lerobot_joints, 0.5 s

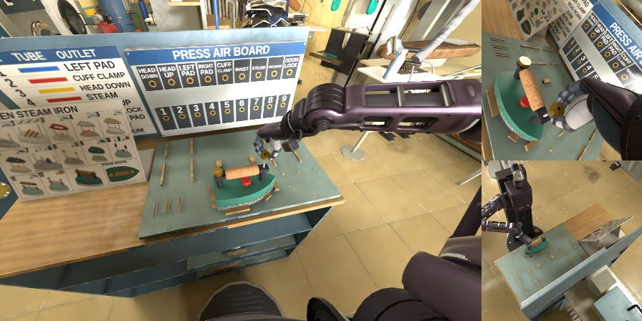R joints 128 55 -122 126 -94 47 -145, 444 -116 198, 1 0 -100, 79 62 0, 19, tips 13 23 104, 20 56 105, 5 54 105, -9 36 47, -18 35 43. Torso joints 728. Base. Head -6 47. Camera 130 -11 519, 68 -7 -73, -10 -99 0
{"j1.pos": 127.9, "j2.pos": 55.1, "j3.pos": -121.5, "j4.pos": 126.1, "j5.pos": -93.8, "j6.pos": 46.5, "j7.pos": -144.8, "grip.pos": 24, "thumb_x.pos": 12.5, "thumb_y.pos": 23.5, "thumb_z.pos": 103.5, "index_x.pos": 20.5, "index_y.pos": 55.9, "index_z.pos": 104.8, "middle_x.pos": 5.5, "middle_y.pos": 54.2, "middle_z.pos": 104.5, "ring_x.pos": -8.8, "ring_y.pos": 36.0, "ring_z.pos": 46.7, "little_x.pos": -18.3, "little_y.pos": 35.3, "little_z.pos": 42.6, "t1.pos": 728.5, "forward.pos": 0.0, "left.pos": 0.0, "turn_left.pos": 0.0, "pan.pos": -6.0, "tilt.pos": 47.1}

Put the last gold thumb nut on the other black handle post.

{"j1.pos": 126.9, "j2.pos": 55.8, "j3.pos": -121.5, "j4.pos": 126.1, "j5.pos": -92.7, "j6.pos": 45.6, "j7.pos": -148.6, "grip.pos": 6, "thumb_x.pos": 14.5, "thumb_y.pos": 35.5, "thumb_z.pos": 100.5, "index_x.pos": 18.5, "index_y.pos": 48.9, "index_z.pos": 102.8, "middle_x.pos": 4.5, "middle_y.pos": 47.7, "middle_z.pos": 102.0, "ring_x.pos": -9.0, "ring_y.pos": 36.3, "ring_z.pos": 46.4, "little_x.pos": -17.8, "little_y.pos": 34.5, "little_z.pos": 43.4, "t1.pos": 728.5, "forward.pos": 0.0, "left.pos": 0.0, "turn_left.pos": 0.0, "pan.pos": -6.0, "tilt.pos": 47.1}
